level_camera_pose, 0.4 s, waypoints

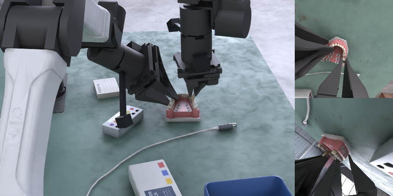R 34 472 856, 73 59 34, -68 66 30, 21. L 78 447 845, 3 100 -1, 99 -3 13, 8. Camera 1359, -1 48 88, 100 3 0
R508618464573559534432566530021 L520612461503600499599497513008

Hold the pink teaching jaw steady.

R508618464573559534432566530020 L520612461503600499599498513000
